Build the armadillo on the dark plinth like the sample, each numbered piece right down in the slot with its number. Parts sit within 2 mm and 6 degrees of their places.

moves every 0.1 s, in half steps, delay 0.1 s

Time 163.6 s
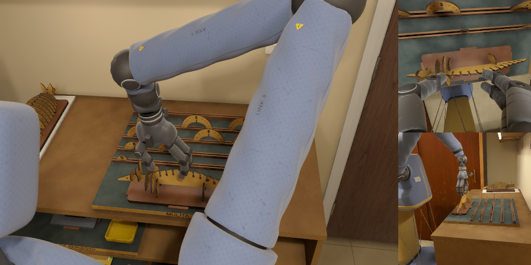C540 R469694437513599498594487469077t500448677i515547678m485548678e548560399

R496486497t500502500i500499500
Rt500501500i500503500
hold
Ri500503500
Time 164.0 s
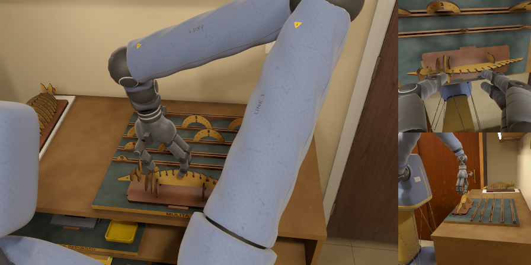C540 R469693437514599497594486470075t500450677i515546678m485548678e547559399

Rt500503500i500496500m500497500
R498494501502504499500t500512500i500488500m500488500
R500490504502510499500t500512500i500488500m500488500
R504490516500524500500t500512500i500488500m500488500
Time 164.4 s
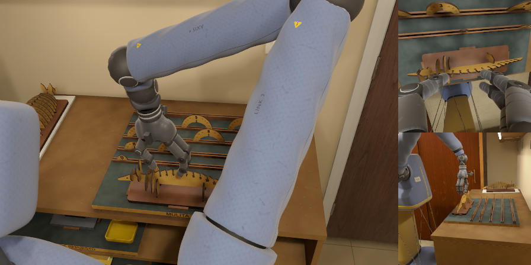C540 R469692437514599497594486468062t500457677i515541678m485542678e547559399

R510492529501540502500t500512500i500488500m500488500
R514496542504558503500t500512500i500488500m500488500e521522505
R518502549505570502500t500512500i500488500m500488500e522528509
R520512553504576503500t500511500i500489500m500488500e524538517
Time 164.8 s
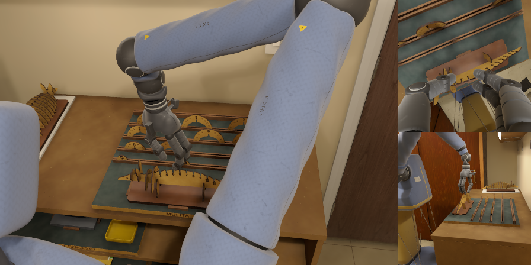C540 R472691444511599494577488438033t500471677i515526678m485528678e550561399

R518522554504578503500t500507498i500495499m500495499
R519532555505578502500t500502500i500498500m500498500
R521540555505578502500t500506498i500495498m500495498
R520546548505572502500t500515495i500488496m500488496e529558521
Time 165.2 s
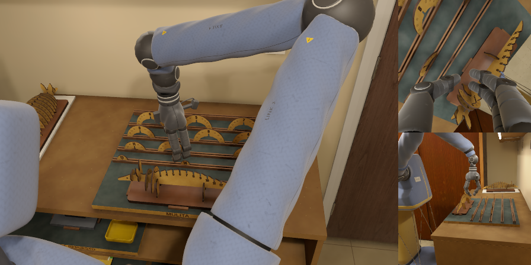C540 R477697457505600492530490405018t500480676i515519678m485520678e555570403

R517550543505564502500t500501500i500499500m500499500e523554520
R512550532504548503500t500505498i500496499m500496499e518550518
R505550520503532501500t500492503i500505502m500505502
R500544509i500504502m500503502
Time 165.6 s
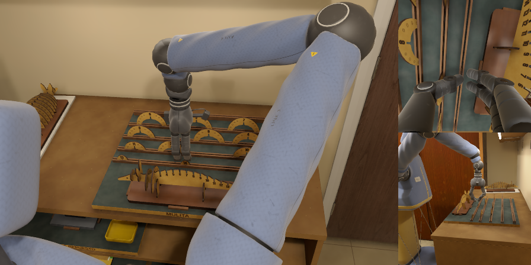C540 R480709465500600492488492401004t500487674i515513676m485514676e560581408

R498538501502504499500
R496526497t500498501
R498518496
hold
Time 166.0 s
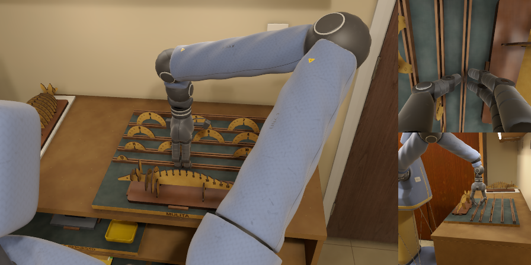C540 R480716466501600493484493402014t500481676i515517678m485517678e561587411

hold
hold
R497498499
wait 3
Rt500504500i500495500m500495500
hold
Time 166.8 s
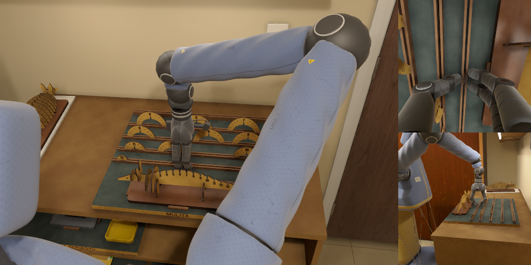C540 R481717466501600493484493402014t500481676i515517678m485517678e561588411

Rt500505500i500495500m500494500
Rt500504500i500495500m500494500
Rt500505500i500495500m500499500
Rt500501500i500499500m500498499
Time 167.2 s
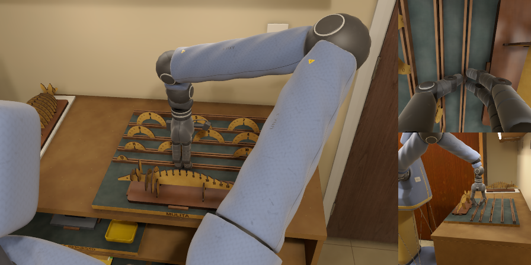C540 R481717466501600493484493402004t500486677i515512678m485512679e561588411

R497498499t500504498i500497498m500495498
Rm500495498
Rt500505498i500495498m500494498
Rt500505498m500494498
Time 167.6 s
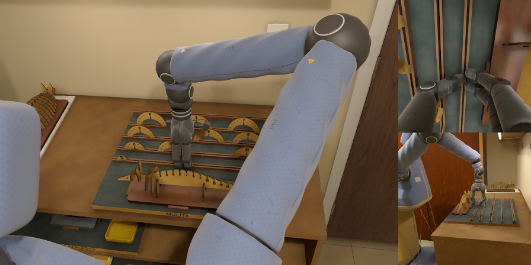C540 R481717466501600493484493402001t500488676i515510678m485511678e561588411

Rt500506498i500495498m500493498
Rt500507497i500494498
Rm500493497
Rt500508497i500493498m500492497
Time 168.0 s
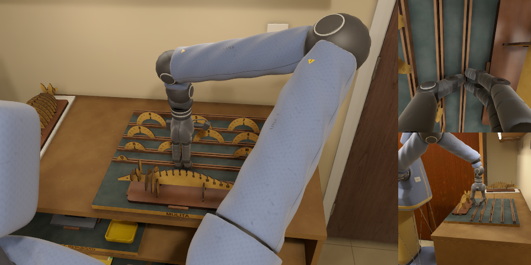C540 R480717466500600493484493402000t500488676i515510678m485510678e561588411

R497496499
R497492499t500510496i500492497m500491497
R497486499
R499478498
